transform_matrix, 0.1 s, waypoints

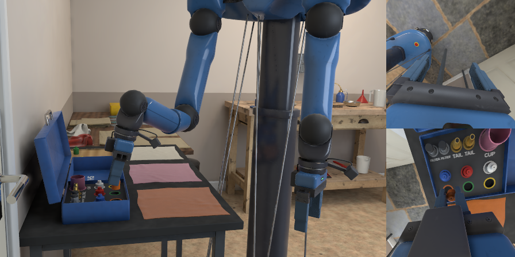R 575 -193 106, 18 -17 -97, -68 -74 1, 23. L 430 320 72, 0 0 -100, 100 0 0, 94. Base. Camera 1352 588 455, -82 -54 -18, -56 83 3
right matrix: 0.714 -0.677 0.177 0.575 -0.655 -0.736 -0.173 -0.193 0.247 0.007 -0.969 0.106; gripper: 0.023
left matrix: -0.003 1.000 -0.001 0.430 1.000 0.003 0.000 0.320 0.000 -0.001 -1.000 0.072; gripper: 0.094
base: 0.000 0.000 0.000

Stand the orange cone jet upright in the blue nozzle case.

right matrix: 0.715 -0.674 0.184 0.583 -0.654 -0.739 -0.163 -0.184 0.246 -0.004 -0.969 0.078; gripper: 0.018
left matrix: -0.014 1.000 0.000 0.430 1.000 0.014 -0.001 0.320 -0.001 0.000 -1.000 0.072
